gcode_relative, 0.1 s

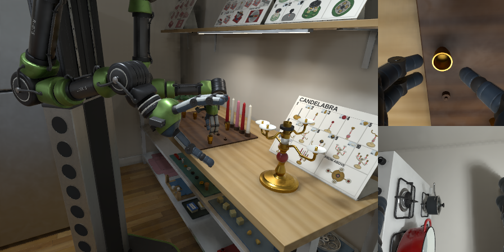R 436 -285 343, 97 -18 -14, 14 -2 99, 126, tips 0 -75 146, 12 74 147, -12 74 147. L 328 360 87, 0 0 -100, -53 85 0, 42, tips 0 30 145, 12 -29 146, -12 -29 146. Base. Camera 504 -754 535, -23 90 -36, 97 25 0

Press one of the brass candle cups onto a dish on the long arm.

T2 G91 G1 X0.0 Y0.0 Z0.0 A0.0 B0.0 C0.0 S42.5
